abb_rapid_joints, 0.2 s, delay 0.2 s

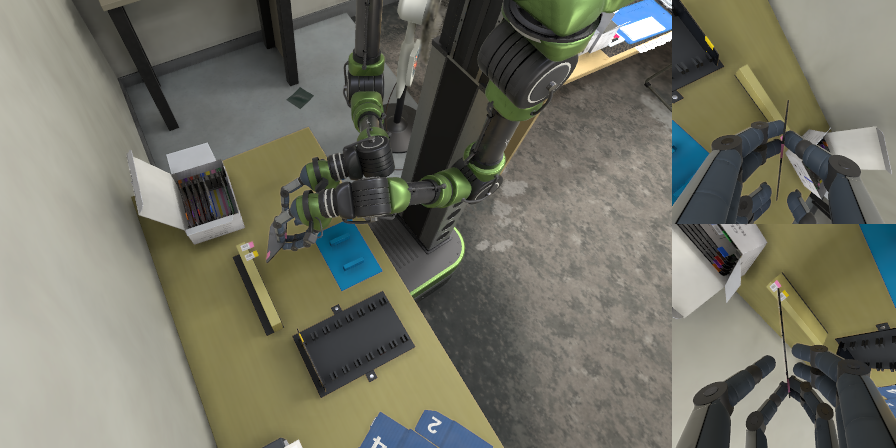R joints -58 4 113 -76 -88 -90, 484 68 1054, 70 2 -71, -55 64 -53, 18, tips 0 -18 145, 12 17 146, -12 17 146. L joints -5 -9 132 34 -56 133, 534 118 1061, 58 -15 -80, 55 -64 53, 0, tips 0 7 144, 12 -7 146, -12 -7 146. Torso joints 682. Base. Camera 673 537 1963, -25 -38 -89, -84 55 0
T_ROB_R: MoveAbsJ [-58.0,4.5,112.6,-76.0,-88.3,-89.8], vmax, fine, tool0;
T_ROB_R: g_MoveTo 17.5;
T_ROB_R: Set_thumb [0.0,-17.8,144.9];
T_ROB_R: Set_index [11.5,16.9,146.3];
T_ROB_R: Set_middle [-11.5,16.8,146.2];
T_ROB_L: MoveAbsJ [-4.6,-9.3,132.2,34.2,-56.0,133.0], vmax, fine, tool0;
T_ROB_L: g_MoveTo 0.0;
T_ROB_L: Set_thumb [0.0,6.7,144.4];
T_ROB_L: Set_index [11.5,-6.9,146.3];
T_ROB_L: Set_middle [-11.5,-7.1,146.1];
Set_torso [682.4];
Set_base [0.0,0.0,0.0];

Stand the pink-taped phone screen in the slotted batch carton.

T_ROB_R: MoveAbsJ [-55.4,5.1,108.5,-74.5,-85.4,-86.8], vmax, fine, tool0;
T_ROB_R: g_MoveTo 9.3;
T_ROB_R: Set_thumb [0.0,-13.2,144.9];
T_ROB_R: Set_index [11.5,11.5,146.3];
T_ROB_R: Set_middle [-11.5,11.9,146.2];
T_ROB_L: Set_thumb [0.0,-12.7,133.9];
T_ROB_L: Set_index [11.5,10.3,137.8];
T_ROB_L: Set_middle [-11.5,9.8,137.2];
Set_base [0.0,-0.2,0.0];
